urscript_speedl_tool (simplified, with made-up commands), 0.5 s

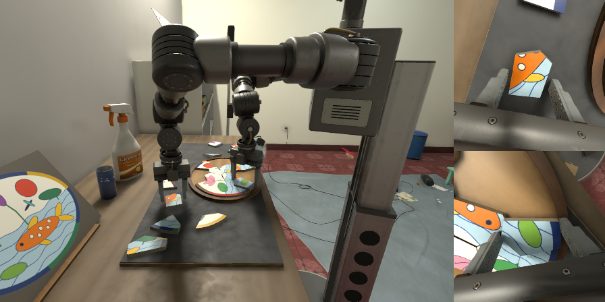R 78 401 792, 0 100 0, 85 0 -52, 85. L -167 410 679, 0 100 0, 96 0 27, 61. Camera 449, 1 34 94, 100 -2 0

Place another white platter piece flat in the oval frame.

right: speedl(in_tool([-0.001, -0.001, 0.006, 0.02, 0.00, 0.00]), a=5)
right: rq_move(23)
left: speedl(in_tool([0.001, 0.000, 0.006, 0.00, 0.00, 0.00]), a=5)
left: rq_move(158)
